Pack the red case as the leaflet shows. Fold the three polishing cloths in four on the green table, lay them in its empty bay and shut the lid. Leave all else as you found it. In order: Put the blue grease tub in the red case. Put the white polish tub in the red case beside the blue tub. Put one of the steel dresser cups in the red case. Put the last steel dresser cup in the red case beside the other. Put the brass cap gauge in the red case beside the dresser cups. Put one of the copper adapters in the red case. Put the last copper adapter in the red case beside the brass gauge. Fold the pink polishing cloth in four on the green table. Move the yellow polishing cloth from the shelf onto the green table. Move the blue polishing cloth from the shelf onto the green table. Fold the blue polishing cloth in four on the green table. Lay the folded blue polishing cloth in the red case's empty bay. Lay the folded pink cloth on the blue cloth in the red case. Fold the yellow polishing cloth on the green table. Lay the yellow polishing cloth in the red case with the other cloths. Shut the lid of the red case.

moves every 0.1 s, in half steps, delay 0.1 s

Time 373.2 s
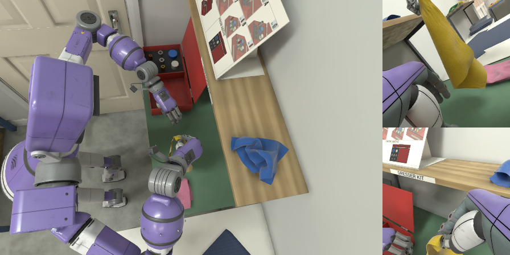C568 R513691312483582555591491541000t513542624i522551626m504552627r487547622e489696212 L501738351524593471441538571046t515484624i521423625m504422625r488422621e417692427

hold
hold
hold
hold
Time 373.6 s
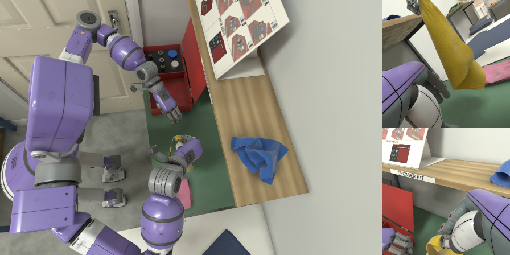C568 R513691312483582555591491541000t513542624i522551626m504552627r487547622e489696212 L501738351524592471441538571046t515484624i521423625m504422625r488422621e417692427

hold
hold
hold
hold
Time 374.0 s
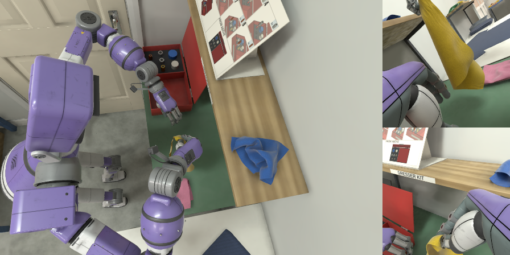C568 R513691312483582555591491541000t513542624i522551626m504552627r487547622e489696212 L501738351524592471441538571046t515484624i521423625m504422625r488422621e417692427

hold
hold
hold
hold
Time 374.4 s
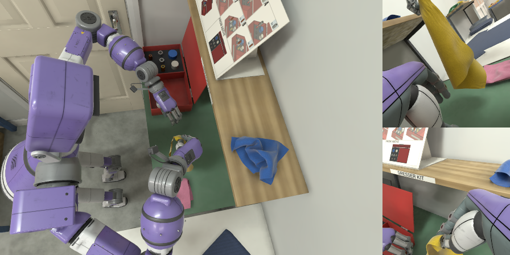C568 R513691312483582555591491541000t513542624i522551626m504552627r487547622e489696212 L501738351524592471441538571046t515484624i521423625m504422625r488422621e417692427

hold
hold
hold
hold
hold
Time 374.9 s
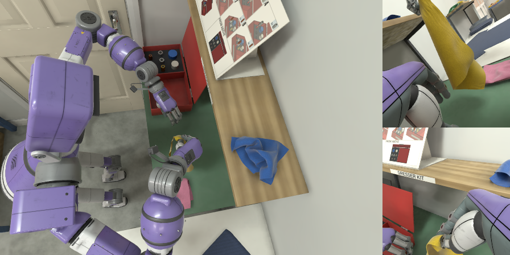C568 R513691312483582555591491541000t513542624i522551626m504552627r487547622e489696212 L501738351524593471441538571046t515484624i521423625m504422625r488422621e417692427

hold
hold
R499500498500502500500 L499500498497498503500
R501500498500506500500 L499498498495496505500
R501502498499512498500 L499498496490492511500
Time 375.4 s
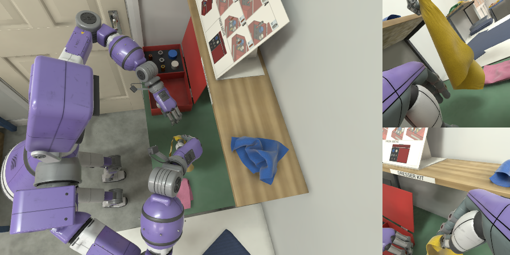C568 R513691312484582556591491539000t513542624i522551626m504552627r487547622e489696212 L501737351523592470439538569046t515484624i521423625m504422625r488422621e417692427

R501502498499516498500 L498496494487488514500
R503500497499518498500 L498496492484486517500
R503500497499520498500 L498496492484486519500
R503500495499520498500 L498496492482484519500
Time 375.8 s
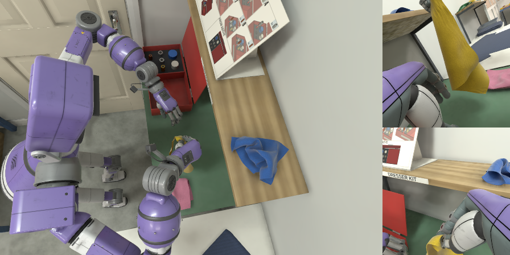C568 R514691311491582557595490529000t513542624i522551626m504552627r487547622e490695212 L500737349516591462430537561046t515484624i521423625m504422625r488422621e418692427

R503500495501520498500 L498496492482484519500
R501500498501520498500 L498496492484486519500
R503500497499520498500 L498496492484486519500
R503502497499520496500 L498496494482484519500
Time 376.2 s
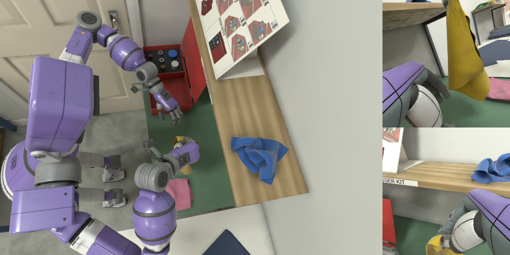C568 R515691310502582558598488513000t513542624i522551626m504552627r487547622e491694214 L499735347507587452417532546046t515484624i521423625m504422625r488422621e418692427

R503502497499520496500 L498498494482484519500
R501500498499520498500 L496498493484486517500
R503500497499520498500 L496496493484486517500
R503500497499520498500 L498496492484484519500
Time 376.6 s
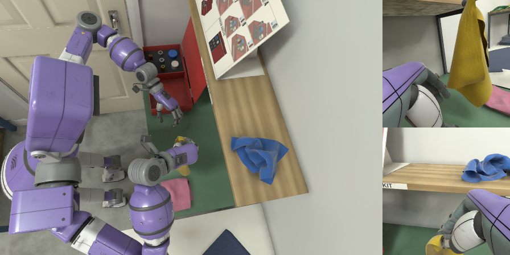C568 R516692310513582556599486498000t513542624i522551626m504552627r487547622e493693217 L498735345502581441409525532046t515484624i521423625m504422625r488422621e417692427

R503500497499520498500 L498498492484484519500
R503502497499520498500 L498498492484486517500
R503502497499520498500 L496498493482486519500
R503500497499520498500e510484516 L496496493482486519500
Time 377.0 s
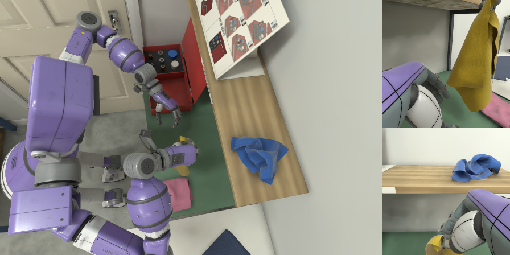C568 R517692309521581554598485485000t513542624i522551626m504552627r487547622e495691221 L498734343498574433404517521046t515484624i521423625m504422625r488422621e417692427

R501500498499520498500e509474512 L496496493484484517500
R501500498499520498500e508472514 L496498493484486517500
R501500498499516498500e505476513 L498498492486488516500
R502500499499512498500 L498498494489490513500
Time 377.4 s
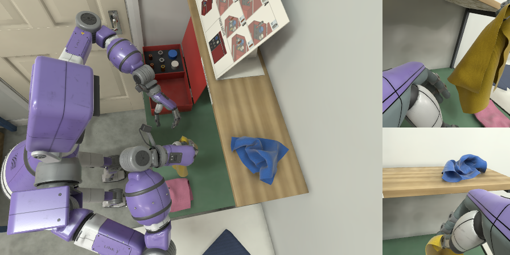C568 R518692308531581550594483470000t513542624i522551626m504552627r487547622e496686224 L497733341496564423400504508046t515484624i521423625m504422625r488422621e417693427

R502500499499508498500e503482503 L499498496494494508500
R502500499500506500500 L500500500497496503500
L500500500
R500500500500500500500
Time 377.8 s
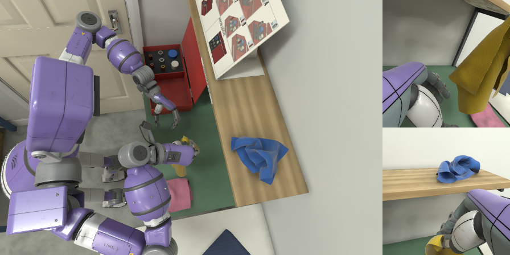C568 R518692308533581549592483465000t513542624i522551626m504552627r487547622e497683225 L497733341497561421400500504046t515484624i521423625m504422625r488422621e417693427

hold
hold
hold
hold
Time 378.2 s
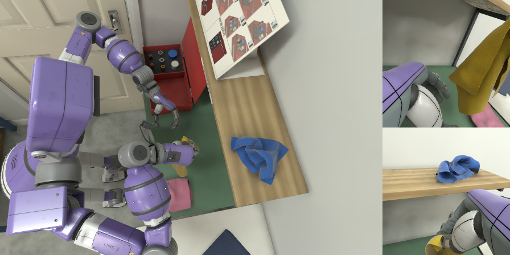C568 R518692308533581549592482466000t513542624i522551626m504552627r487547622e497683225 L497733341497561421400500504046t515484624i521423625m504422625r488422621e417693427

hold
hold
hold
hold
hold
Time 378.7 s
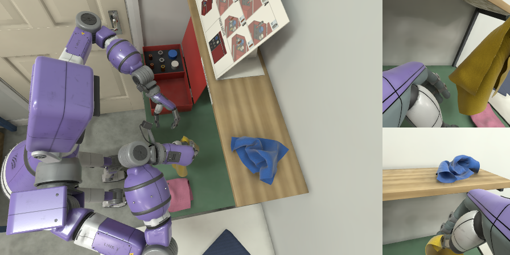C568 R518692308533581549592482466000t513542624i522551626m504552627r487547622e497683225 L497733341497561421400500504046t515484624i521423625m504422625r488422621e417693427

Re499494496 L499498498504504499500t500495500i500504500m500504500r500505500
R502500499e497486495 L501498496509508496500
R504500499e496484491 L504496491514512492500i500504500m500504500
R504500499e496486493 L505494488520516491500t501491499i500504500m500501500
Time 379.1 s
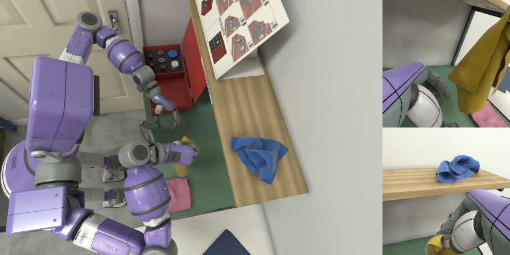C568 R519692308534581549592482466000t513542624i522551626m504552627r487547622e496681224 L497732340495566425400503510038t515479624i521427625m504426625r488427621e419693427

R504500499e497490497 L507494486524518490500t500499500i500501500m500501500
R506500498 L507494486526520489500t500494499i500504500m500502500
R506500498 L504492484526520489500t500504501i500499501m500501501
R506500498 L504492484526520487500
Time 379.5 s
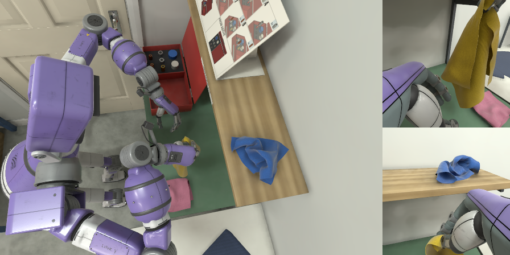C568 R520692308533581549592482466000t513542624i522551626m504552627r487547622e496680223 L498731337491579440403508525031t515475624i521430625m504428625r488427621e426694426

R506500498 L504494484526522487500i500498500
R506500498 L504494484528522487500e537494492
R504500499 L504494484526520489500e541490489
R504500499 L504494484526520489500
